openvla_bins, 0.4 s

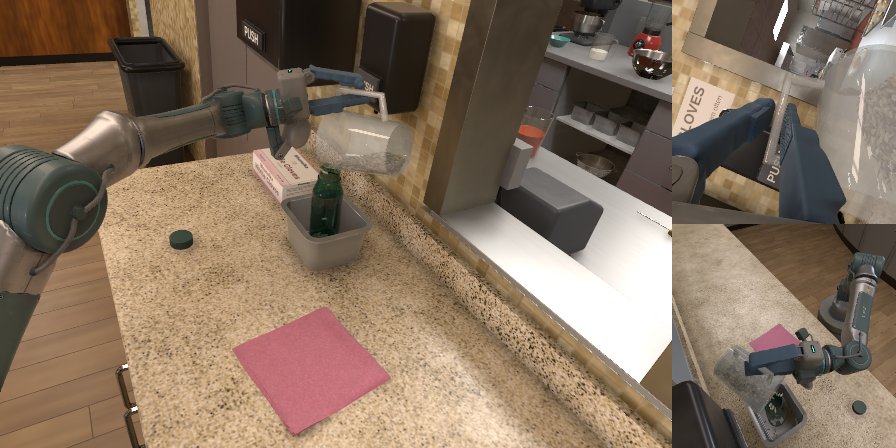R 48 -238 850, 98 -16 6, 11 83 55, 13. Camera 668, 9 -82 -57

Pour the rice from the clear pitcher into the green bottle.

128 127 127 128 128 129 0
